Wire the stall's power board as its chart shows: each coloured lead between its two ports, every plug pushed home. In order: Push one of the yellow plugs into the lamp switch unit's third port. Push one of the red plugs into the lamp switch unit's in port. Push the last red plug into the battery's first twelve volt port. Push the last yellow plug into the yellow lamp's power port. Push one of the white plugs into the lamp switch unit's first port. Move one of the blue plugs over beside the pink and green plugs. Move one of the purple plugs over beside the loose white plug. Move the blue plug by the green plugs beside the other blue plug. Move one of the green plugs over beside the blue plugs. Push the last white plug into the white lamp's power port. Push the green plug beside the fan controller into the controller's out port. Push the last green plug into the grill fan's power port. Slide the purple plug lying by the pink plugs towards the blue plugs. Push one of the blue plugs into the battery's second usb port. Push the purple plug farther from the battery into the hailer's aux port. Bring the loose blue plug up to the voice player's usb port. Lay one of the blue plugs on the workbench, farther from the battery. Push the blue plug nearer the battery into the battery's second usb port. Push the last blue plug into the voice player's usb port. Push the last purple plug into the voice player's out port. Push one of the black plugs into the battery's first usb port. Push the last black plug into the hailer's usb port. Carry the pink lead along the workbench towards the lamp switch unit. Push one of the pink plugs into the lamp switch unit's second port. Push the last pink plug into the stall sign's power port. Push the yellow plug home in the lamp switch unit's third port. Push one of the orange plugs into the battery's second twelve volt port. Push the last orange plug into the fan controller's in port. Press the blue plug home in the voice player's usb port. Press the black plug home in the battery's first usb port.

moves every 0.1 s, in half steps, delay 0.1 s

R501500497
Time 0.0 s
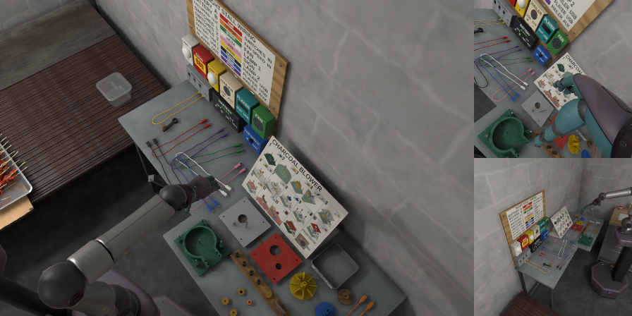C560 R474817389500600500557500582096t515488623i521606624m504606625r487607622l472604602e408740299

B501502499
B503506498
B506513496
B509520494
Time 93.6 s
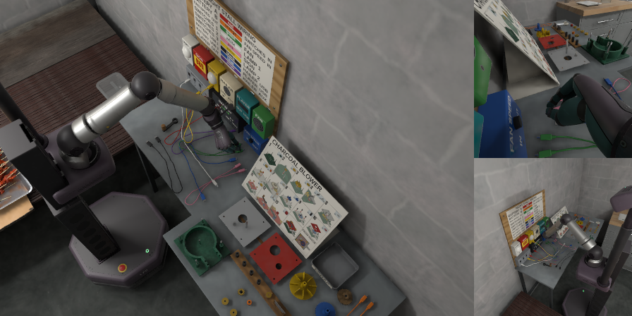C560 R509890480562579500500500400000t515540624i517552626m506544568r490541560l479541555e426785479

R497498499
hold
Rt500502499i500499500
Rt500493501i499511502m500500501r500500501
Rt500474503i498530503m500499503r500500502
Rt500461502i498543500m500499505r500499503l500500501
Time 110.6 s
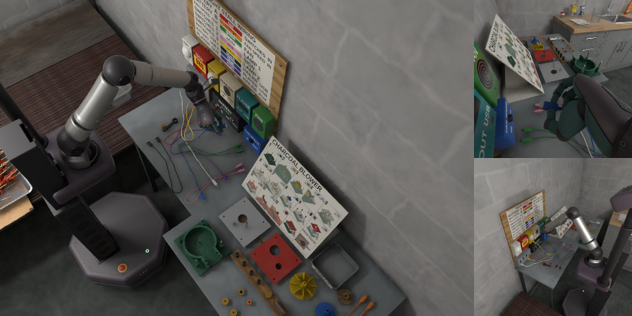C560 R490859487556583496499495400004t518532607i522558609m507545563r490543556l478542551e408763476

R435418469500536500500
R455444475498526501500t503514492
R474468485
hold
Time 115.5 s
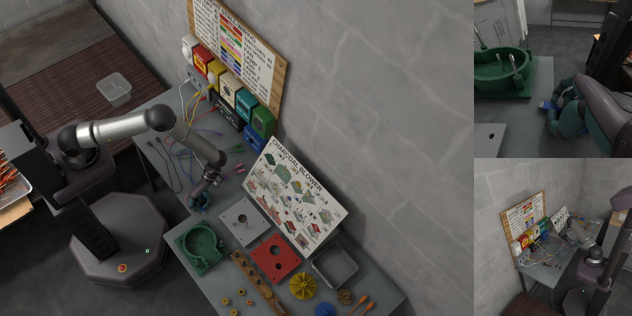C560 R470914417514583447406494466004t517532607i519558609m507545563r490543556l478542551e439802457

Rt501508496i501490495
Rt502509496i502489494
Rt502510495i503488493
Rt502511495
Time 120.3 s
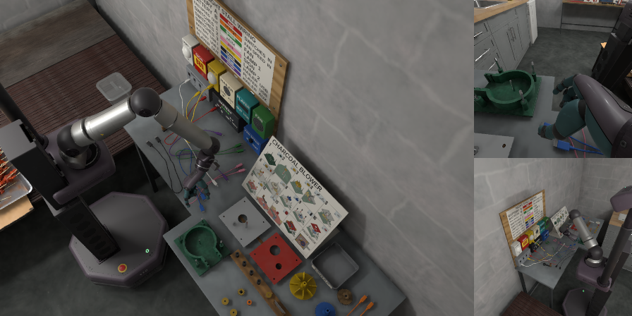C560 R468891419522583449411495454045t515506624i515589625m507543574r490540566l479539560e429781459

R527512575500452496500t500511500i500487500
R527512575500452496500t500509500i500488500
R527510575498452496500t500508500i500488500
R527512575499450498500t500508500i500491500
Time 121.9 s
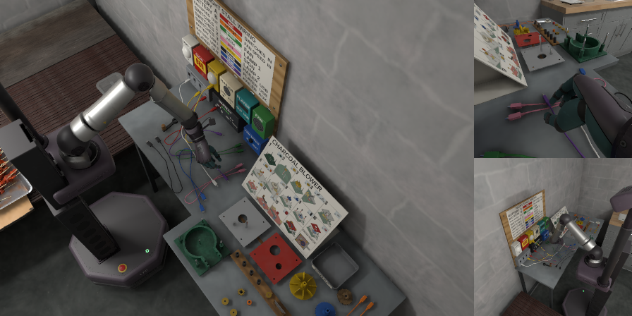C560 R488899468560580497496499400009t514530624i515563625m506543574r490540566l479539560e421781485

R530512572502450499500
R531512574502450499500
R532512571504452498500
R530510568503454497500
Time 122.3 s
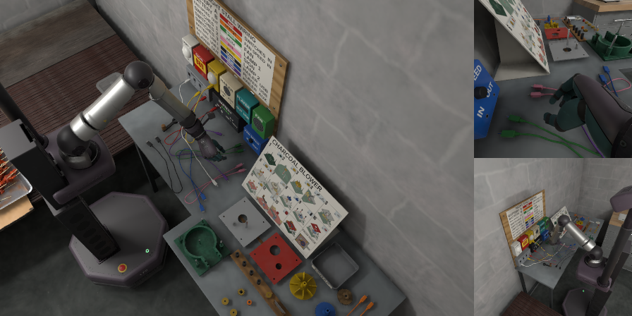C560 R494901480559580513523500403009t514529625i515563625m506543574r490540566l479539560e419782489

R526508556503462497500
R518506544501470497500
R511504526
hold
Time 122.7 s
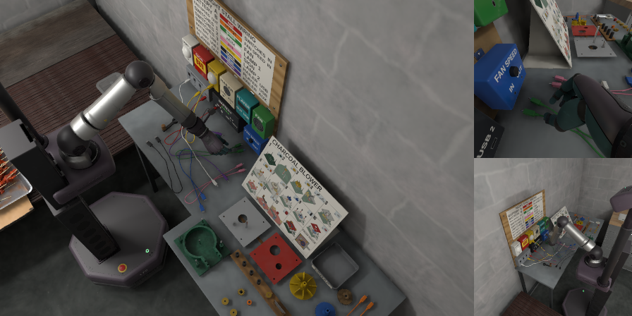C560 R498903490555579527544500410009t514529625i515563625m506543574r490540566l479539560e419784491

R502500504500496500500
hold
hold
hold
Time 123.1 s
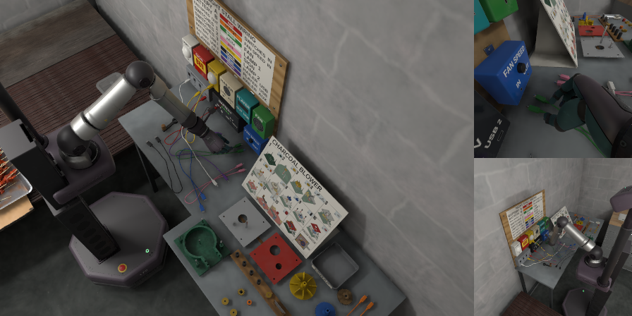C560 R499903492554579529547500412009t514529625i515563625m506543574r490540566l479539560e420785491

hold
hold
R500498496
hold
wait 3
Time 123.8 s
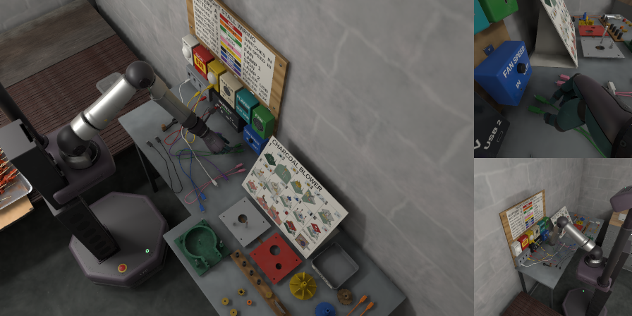C560 R499903492554579529547500412009t514529625i515563625m506543574r490540566l479539560e420785491

R514506507
R528516516
R542526522502502499500
R544532523
R536534518
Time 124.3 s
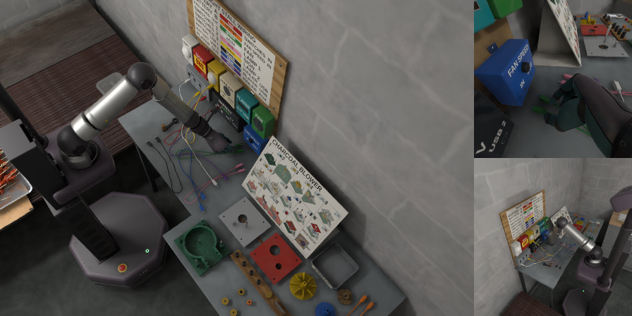C560 R502905494554579529547500412009t514529625i515563625m506543574r490540566l479539560e421788491

R525532513
R514522507
R505512502
R500504500
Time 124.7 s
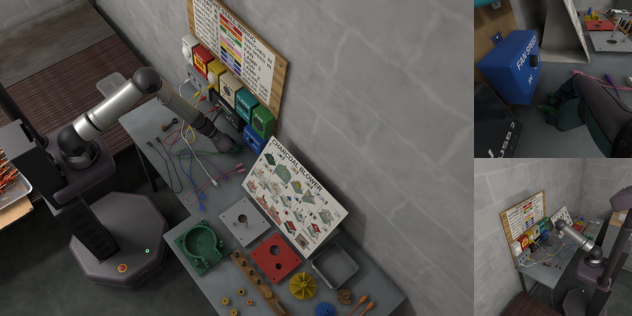C560 R507911496555578529546501411009t514529625i515563625m506543574r490540566l479539560e424794492

hold
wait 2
Rt500502499i500499500
Rt499506500i500496500
hold
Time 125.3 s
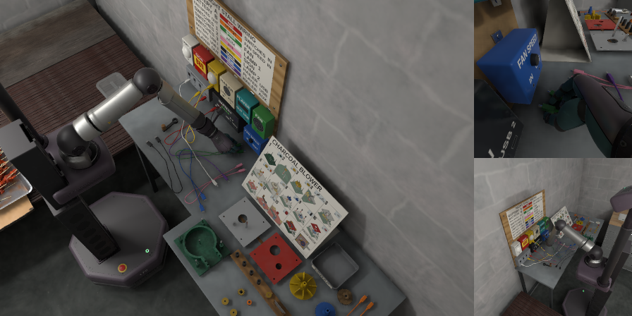C560 R508911497555578529547501411008t515530624i515563625m506543574r490540566l479539560e424795492

Rt499505500i500495500
Rt499506499i500495500
Rt499506499i501495500
Rt499508498i501494498
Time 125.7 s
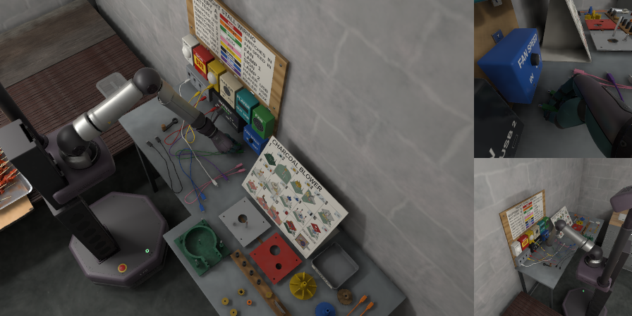C560 R508911497555578529547501411002t516534625i516559626m506543574r490540566l479539560e424795492

Rt501517494i503485494m500500497r500501498l500500498
Rt502525489i504477489r500500497l501500497
Rt502526489i504477489m500500497r500500497
Rt502526489i504475488m500500497r500500497l501501497
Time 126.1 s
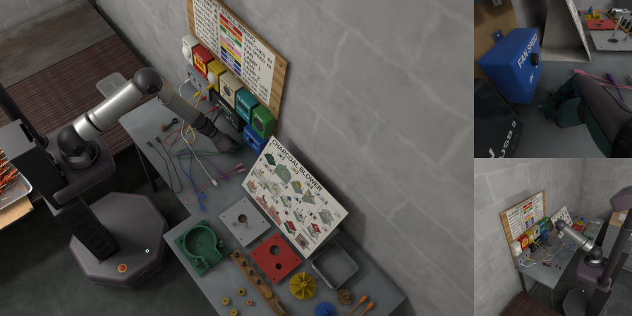C560 R508911497555578529547501411000t516536624i517557626m506543572r490541564l479539558e424795492

Rt501518494i502482493m500500497r500500497
Rt500516494i502485494m500500497r500500497l500500498
Rt500514495i502487495m500500497r500500497l500500498
Rt500512496i501488496m500500497l500501498
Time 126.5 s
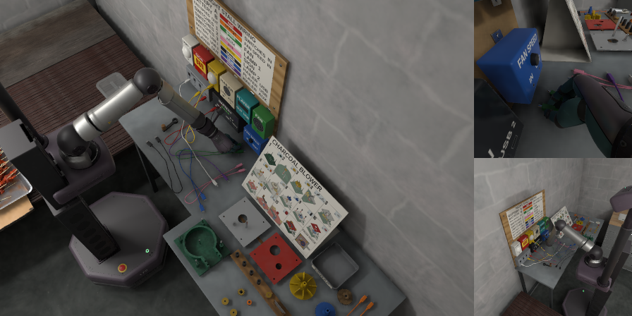C560 R508911497555578529546501411000t517536624i517558626m507543568r490540560l479540555e424795492

R497486497t500515495i502485494m500500497r500501497l500501498
R492464492500502500500t500512496i501488495m500500497l500501498
R487442479500510500500m500501498
R480430463500522500500i502488496m500501498r499501499l500501499
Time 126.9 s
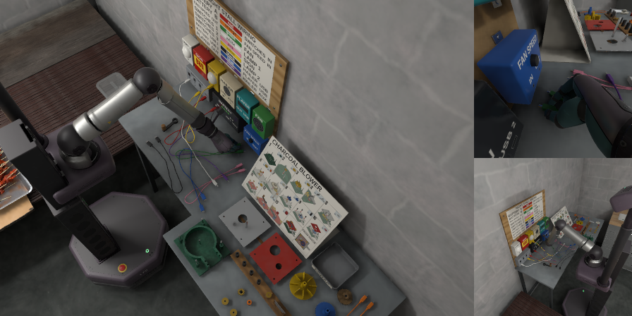C560 R507910496555579529546501411000t516536624i516558625m507544564r490541557l478541552e424794492

R476428447500534500500m500501499
R474432437500542500500r500502499
R472436434500544500500t502514495i503485494
R471438434500546500500t502517494i503482493
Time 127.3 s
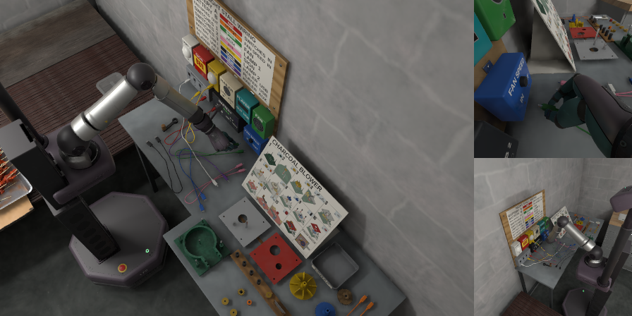C560 R504899489559578521533500406000t516536624i516558626m507545563r490542556l478542551e421784489

R469446435500546500500t502519493i503480492
R469456435501548502500t503522492i504478491
R467470436501548502500t503524490i505476489
R464484439501550502500t503526489i505475488
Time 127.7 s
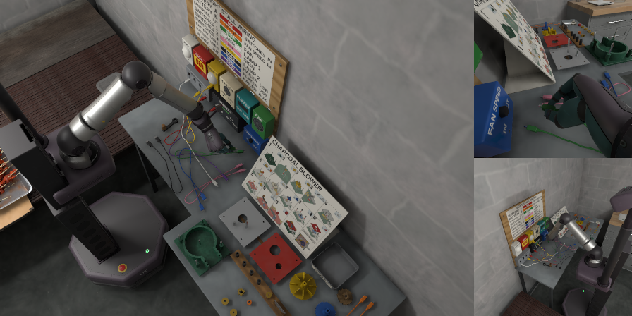C560 R500890479562578506509501400000t516536624i516557625m507545563r490543556l478542551e419778484

R463496442500550500500t503525489
R461502443498550501500
R461506443498550501500t502518494i503482493e514514496
R461506443500550500500t501511497i502488496e515514494
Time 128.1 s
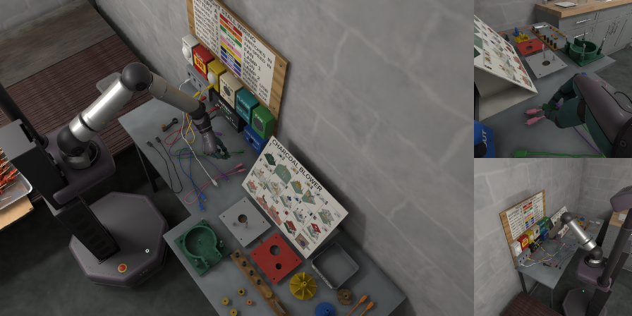C560 R494888469561579489482501402000t516537624i516557625m507545563r490543556l478542551e420778482

R461506443500550500500e515514489
R462504440500550500500e517514484
R462506440501550502500
R462506444501550502500
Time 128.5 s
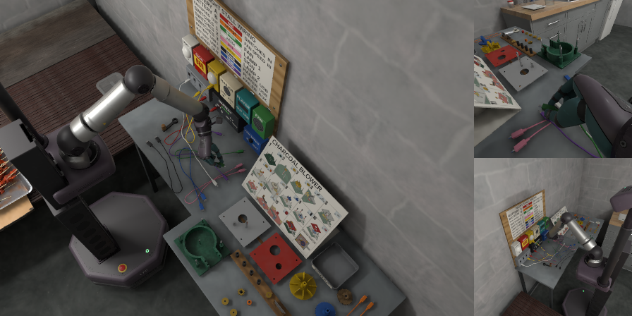C560 R488889459556579473456501410000t516536625i516558626m507545563r490543556l478542551e422779480

R460508450500550500500
R457510455500548500500
R456512458500548500500
R453514461500546500500
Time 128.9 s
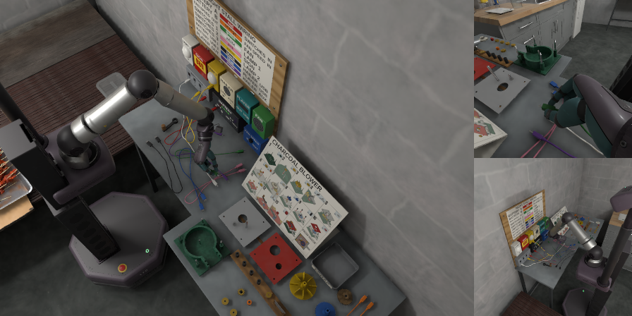C560 R482891450547579460434501425000t516536625i516558626m507545563r490543556l478542551e425782477

R454514463500546500500
R453514465500546500500
R456516466501544502500
R460520467501544502500
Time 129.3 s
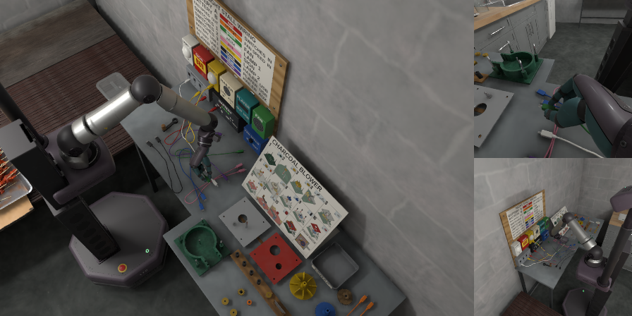C560 R475893444535579449417501444000t516536625i516558626m507545563r490543556l478542551e428784474

R483534470500534500500
R513552475500520500500
R536566483500504500500
R547572489500496500500
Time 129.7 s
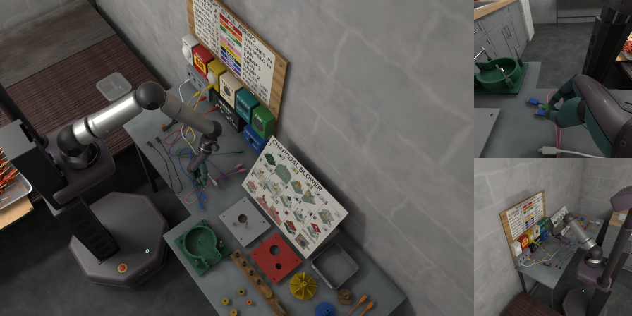C560 R471898439524579443408500461000t516536625i516558626m507545563r490543556l478542551e431789470

R541564494
R527552497
R514534498502496499500t502513496
R506520500
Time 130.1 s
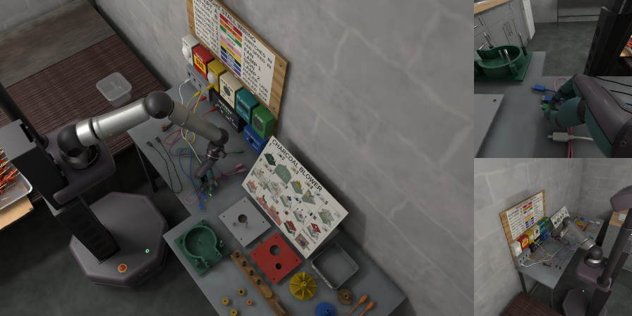C560 R477908438524579443408500460000t516536625i516558626m507545563r490543556l478542551e436801469

hold
hold
hold
Rt501512496i502488496
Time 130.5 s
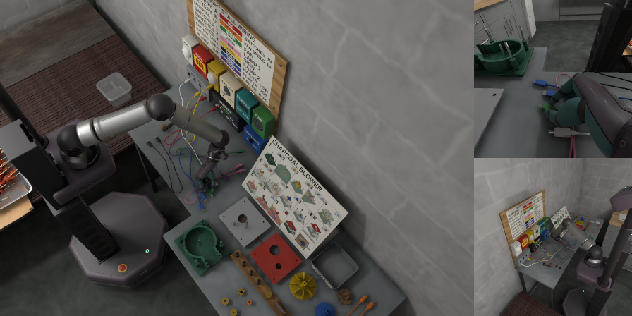C560 R478911438525579444409500459000t516536625i516558626m507545563r490543556l478542551e437803469

Rt501506498i501494498
R499500498t500499500i500501500
Rt500498500i500502500
R499496498t500496500i499504500
R499480498t499493500i499506500m500499503r500498502l500499502
R497460503500498500500i499506500m500500504r500499504l501498503
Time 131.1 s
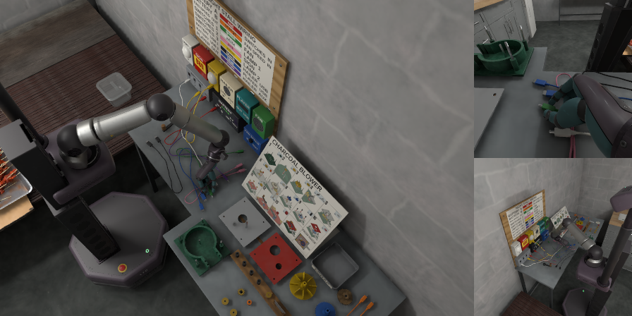C560 R478911438525579444409501459004t516534625i516560626m507545563r490543556l478542551e437803469

R493452529500488500500t499497500i500502500m500498505r500497505l501498506
R487458557500478500500t499500500m500499506r500499506
R485472584500468500500m499501504l500500503
R483486596499464498500m499501504r500501503l500500502
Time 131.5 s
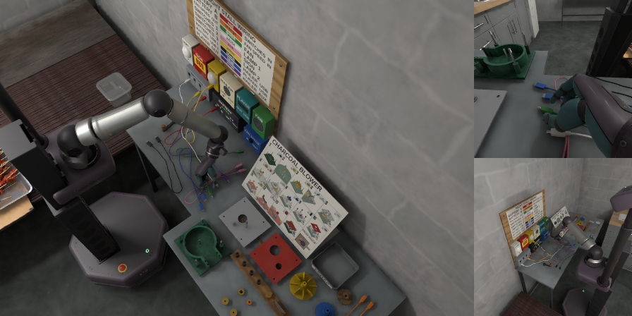C560 R478905441528579446411501455011t515528625i515565626m507543569r490540562l479539557e435797471

R484494587499466498500r500500502l500500502
R487498568500474500500m500500502r500500502
R491500541500484500500m500500502
hold
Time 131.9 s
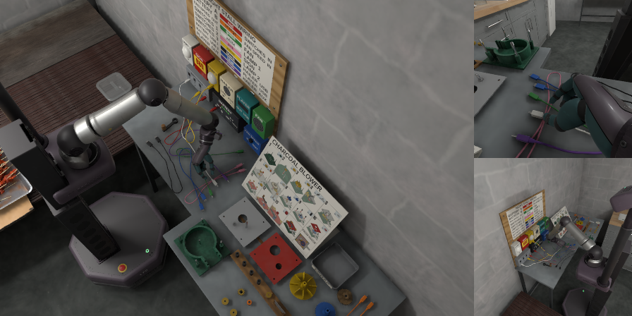C560 R476903455538579451420501439011t515529625i515565626m506544573r490541565l479539559e430793479

hold
hold
hold
R511508485
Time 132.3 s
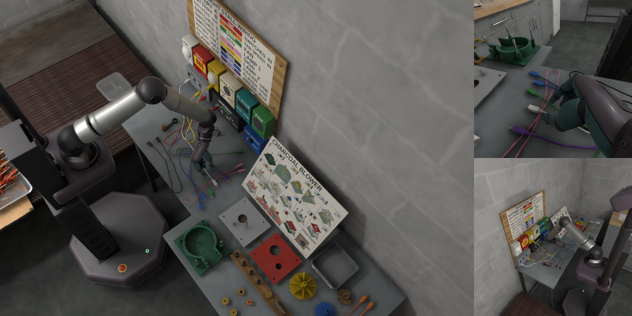C560 R476904458539579453422501437010t515529625i515565626m506544574r490541566l479540559e430793480

R522516474498502501500
R531526461
R532532458500504500500
R527534465
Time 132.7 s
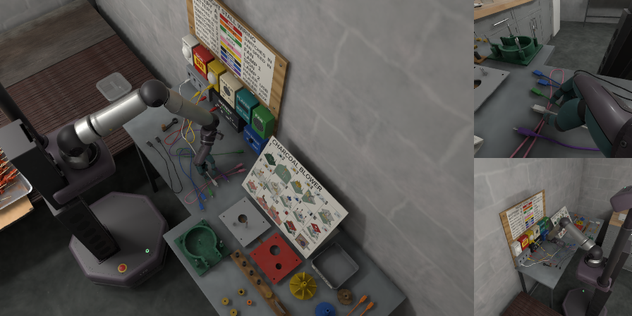C560 R479906454538579452422500437010t515529625i515565626m506544574r490541566l479540559e431796479

R518532475
R509522485500500500500
R504512494
hold
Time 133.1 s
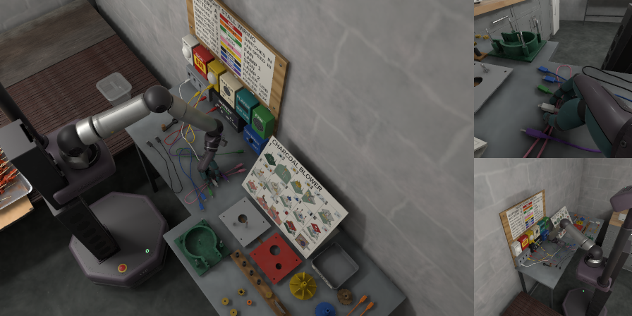C560 R482911450538579452421500438010t515529625i515565626m506544574r490541566l479540559e434801477

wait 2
Rt499506500i500494500
hold
Rt499506500i500493500
Rt499507499i501493499
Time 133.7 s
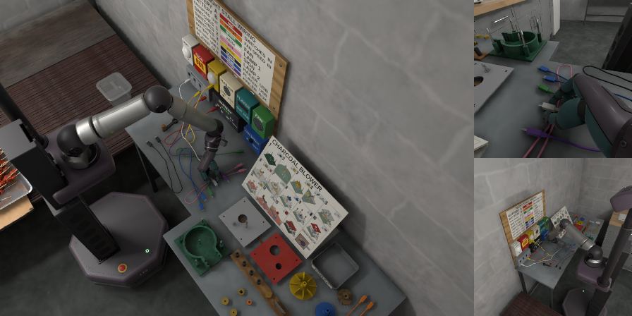C560 R483911450538579452421501438005t516532625i515561626m506544574r490541566l479540559e434802477

Rt499507499i501493499
Rt499508498i501493498
Rt500517494i503484494m500500497r500500498l500500498
Rt502526489i505476489r500500497
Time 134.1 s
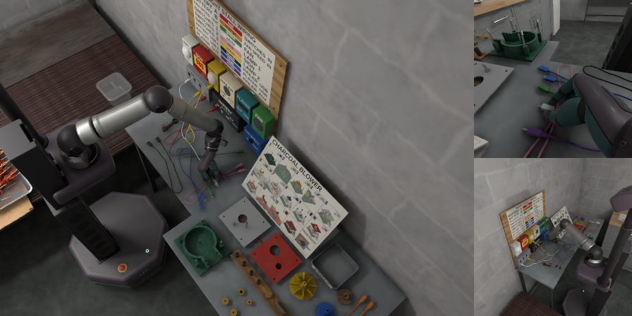C560 R483911450538579452421501438001t516534626i516558626m506544574r490541566l479540559e434802477

Rt502528488i505475488m500500497l501500497
Rm500500497r500500497
Rt501526488m500500497r500500497l501501498
Rm500500497l500500498
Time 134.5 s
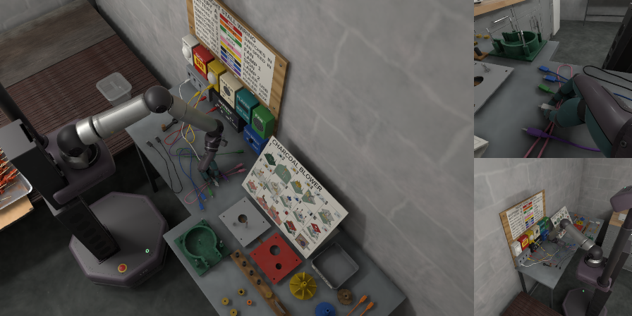C560 R483911450538579452421500438000t517536625i516556626m506544570r490541562l479540556e434802477

Rm500500497r499500497l500500498
hold
R495488498m500500497r500501497l500501498
R492464497500498500500
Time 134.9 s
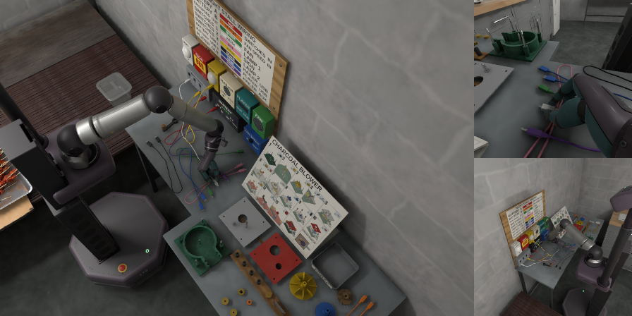C560 R483911450538579452421500438000t516535624i516556626m506544566r490540559l479540554e434802477

R488436498499490498500t501523491i504479490m500500497r500501498l500501498
R483412505496476495500t501515495i503486494r500501498
R475404519495464493500t501512496i502488496m500501498l500501499e442400526
R472410536494456492500r499502499
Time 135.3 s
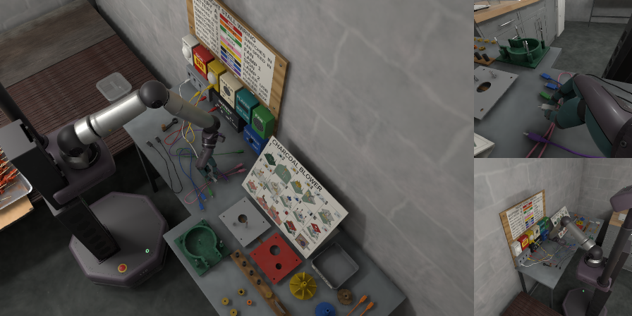C560 R481902450543578454426501433000t516536624i517557626m506544563r490542556l478541551e432794477

R466424553494452492500
R462440570495452489500
R457452583495450489500
R455458590497450488500
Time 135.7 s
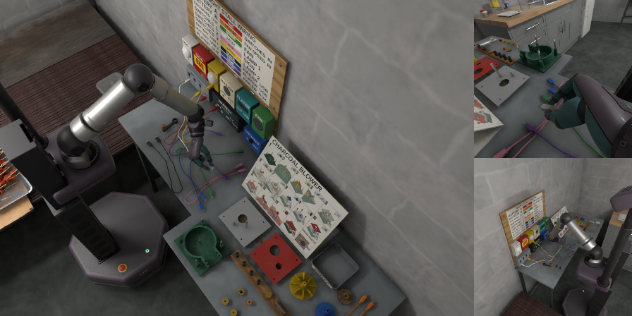C560 R477890459557574465446502416000t516536624i516558626m506545562r489543556l478542551e421779482

R455462595497450488500
R455464595497452488500
R457464594497450488500
R457464594497450488500
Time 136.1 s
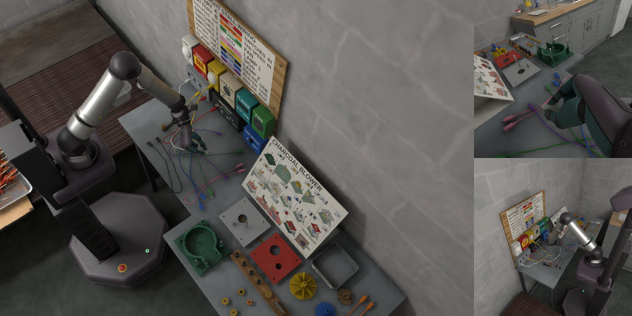C560 R470884475569570480470503405000t516536624i516558626m506545562r489543556l478542551e410772489

R457464594497450488500
R457464594497450488500
R459466593499450487500
R458466591499450487500
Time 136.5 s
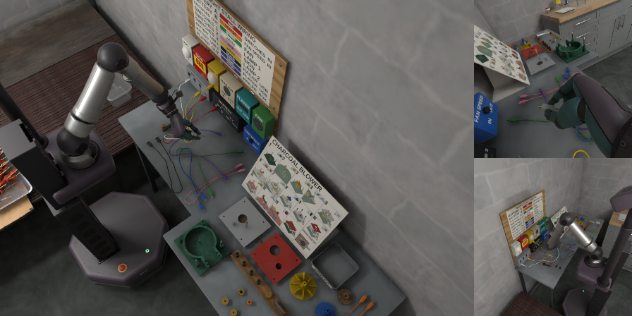C560 R464878491576565499497502400000t516536624i516558626m506545562r489543556l478542551e400766494

R459466589499452487500
R462466585500454489500
R466468579502458490500
R469472571503460492500t502511497i502486495
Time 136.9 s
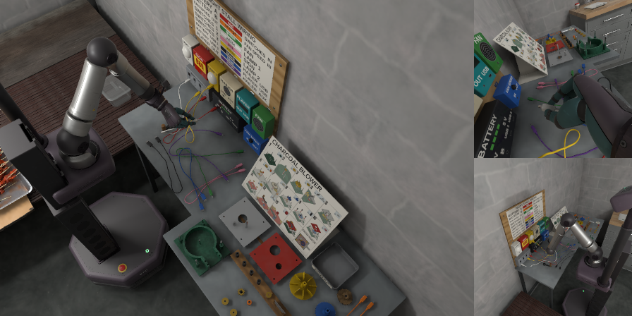C560 R458872506578560519523501403000t516536624i516558626m506545562r489543556l478542551e392763496

R471474566505464491500
R473476561506466493500
R474476558506468493500
R475478556507468495500
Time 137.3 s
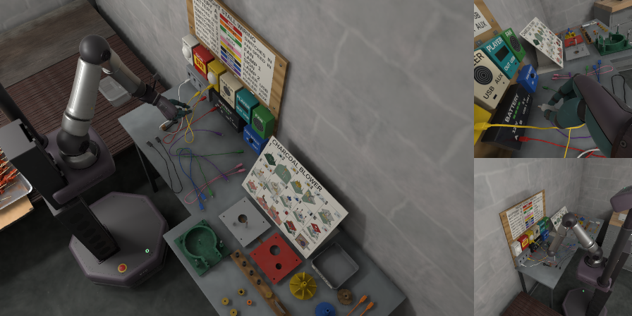C560 R454868517575556536542502409001t516535625i516557626m506545562r489543556l478542551e386760496

R477476555507468495500
R477478555507468495500
R480480545505474496500
R486486530503482497500
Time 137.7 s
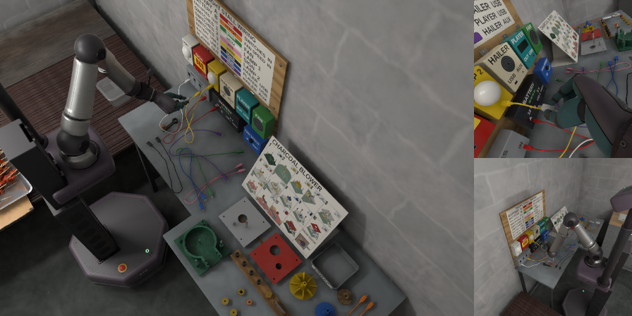C560 R450865527569553550557503418001t516535625i516557626m506545562r489543556l478542551e383758495

hold
hold
hold
hold
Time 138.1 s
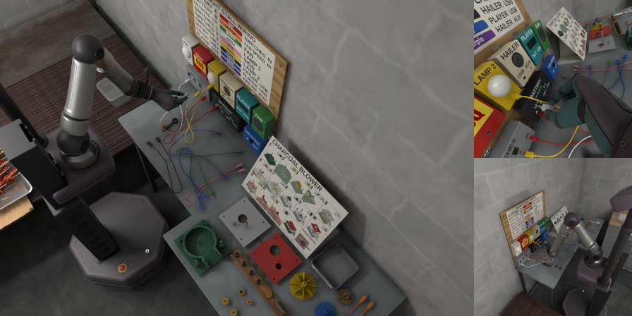C560 R448864530566552554562503421001t516535625i516557626m506545562r489543556l478542551e382757495

hold
hold
R500500496
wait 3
R494492516502490499500
R488486533506482498500
R481480549507474495500
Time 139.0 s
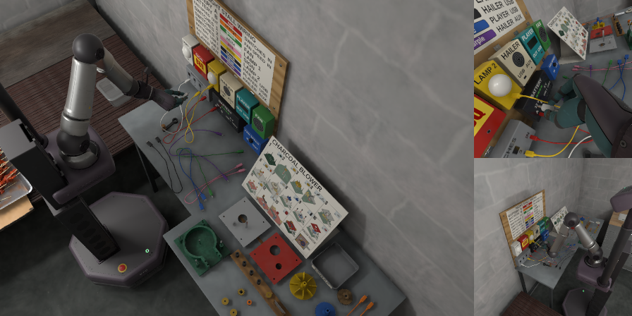C560 R448863531565551556563503423001t516535625i516557626m506545562r489543556l478542551e382757494

R477478555507470495500
R475476556507468495500
R476476558507468495500
R478476557507468495500
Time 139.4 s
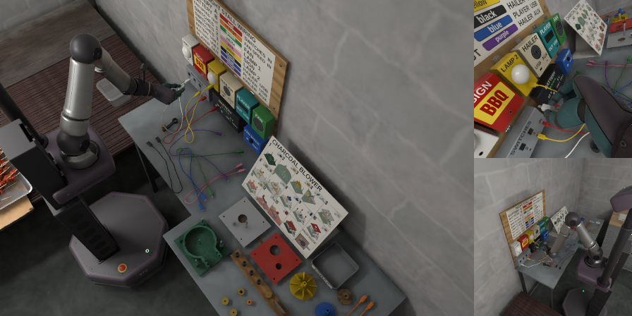C560 R444860540557548567575504434001t516535625i516557626m506545562r489543556l478542551e381756493

R478476557507468495500
R478476557507468495500
R478476557506468493500
R478476557506468493500
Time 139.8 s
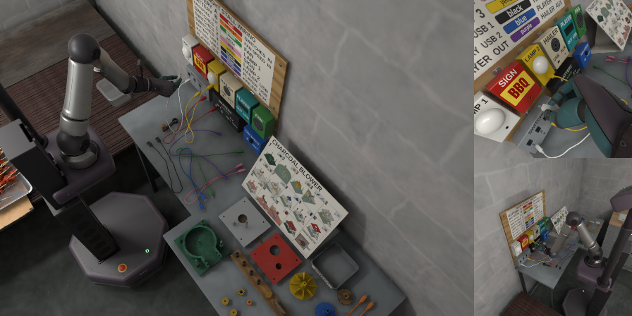C560 R441857550546544577585504448001t516535625i516557626m506545562r489543556l478542551e380755492

R478476557507468495500
R478476557507468495500
R478476557507468495500
R478478557507470495500
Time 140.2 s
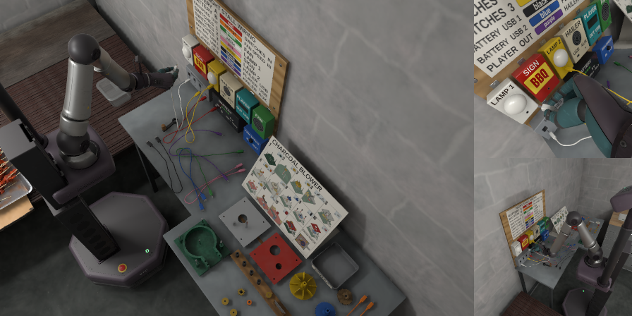C560 R437853560533540585593503463001t516535625i516557626m506545562r489543556l478542551e380755491

R479478559507470495500
R479478559507470495500
R482478555505472496500
R489486541497486499500
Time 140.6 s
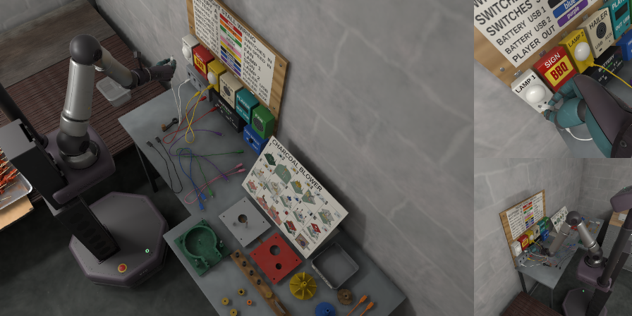C560 R433850570519537591598501479001t516535625i516557626m506545562r489543556l478542551e381755491

R497496529491502504500
R502506516486518508500
R506512510483528511500e462502524
R509516505481532512500
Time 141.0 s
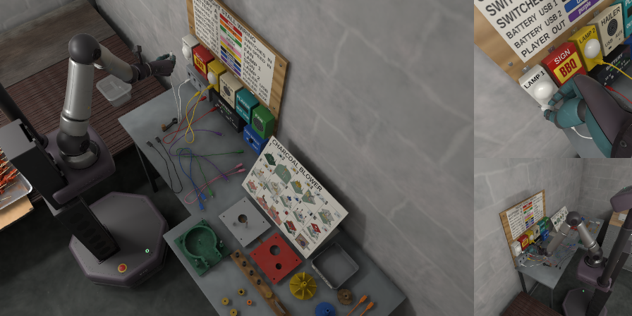C560 R433849575519541589598502478001t516535625i516557626m506545562r489543556l478542551e380755492

R509516505479534513500
R509516505479536511500t503515495i503485494
R509518507478536514500t502514496i502486495
R511518506478536514500t503516495i503484494
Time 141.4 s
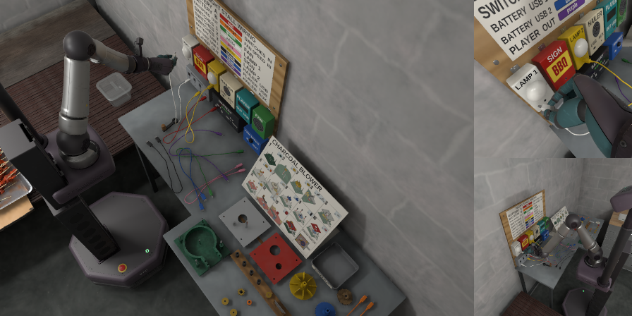C560 R435852576532552579592504460001t517535625i516557626m506545562r489543556l478542551e375756496

R511518506478536514500t501514496i502486495
R510518504479536513500
R510518504479536513500t501512496i502487495
R510518504479536513500
